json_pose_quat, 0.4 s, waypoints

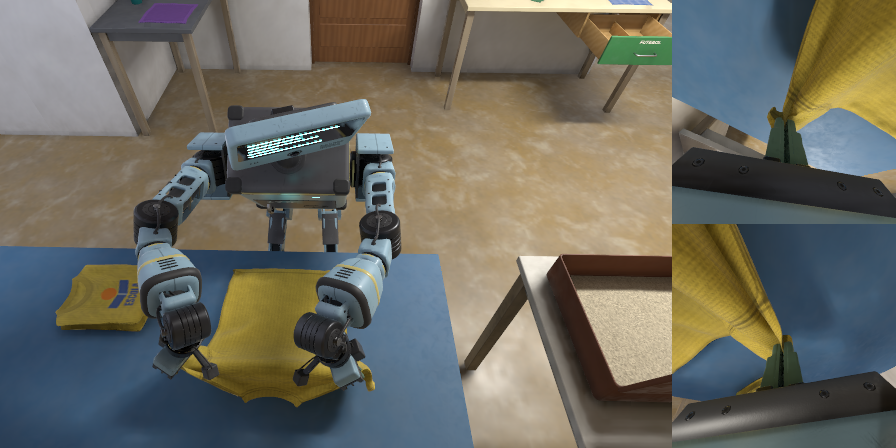R 677 -214 126, -1 -37 -93, 91 -40 15, 3. L 692 188 125, 0 38 -92, -95 -30 -12, 3. Base. Camera 1010 144 1000, -65 -1 -76, -2 100 0
{"right": {"position": [0.677, -0.214, 0.126], "rotation": [0.157, 0.829, 0.526, -0.103], "gripper": 0.003}, "left": {"position": [0.692, 0.188, 0.125], "rotation": [0.158, -0.798, 0.570, 0.114], "gripper": 0.003}, "base": [0.000, 0.000, 0.000]}

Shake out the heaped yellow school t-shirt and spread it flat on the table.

{"right": {"position": [0.680, -0.214, 0.106], "rotation": [0.152, 0.842, 0.509, -0.094], "gripper": 0.001}, "left": {"position": [0.695, 0.188, 0.104], "rotation": [0.149, -0.814, 0.551, 0.103], "gripper": 0.001}}
